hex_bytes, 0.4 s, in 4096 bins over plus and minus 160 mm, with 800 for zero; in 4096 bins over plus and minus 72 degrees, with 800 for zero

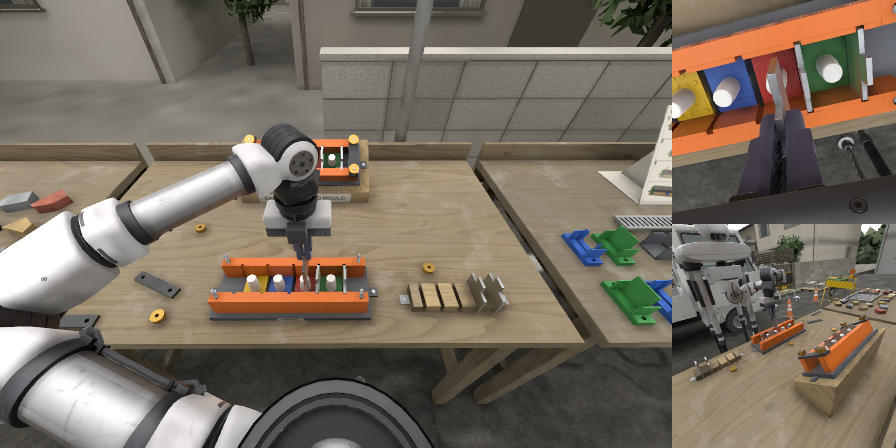R -64 415 332, 1 100 0, 100 -1 0, 6. Base. Head 0 45. Camera 572, 0 71 71, 100 0 0

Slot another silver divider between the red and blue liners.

8126649098097FD802FF3800800800800800
